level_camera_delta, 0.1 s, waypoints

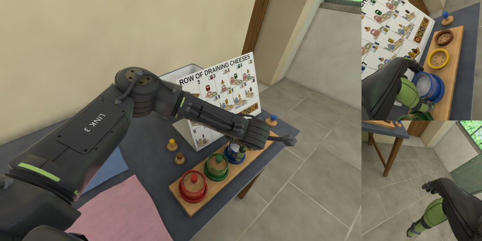R 580 385 -128, 0 100 0, 31 0 95, 96, tips 15 -12 123, 21 106 124, 4 106 125, -13 107 122, -28 104 102. L 208 507 364, 0 100 0, -17 0 -99, 79, tips 15 0 124, 24 -93 125, 6 -93 126, -10 -41 66, -21 -39 59. Base. Head 18 45. Camera 576, 0 71 71, 100 0 0

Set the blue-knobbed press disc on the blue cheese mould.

R500500500500500500500 L500490500501499500499t500500500i500500500m500500500r500500500l500500500 B500500500 E496499
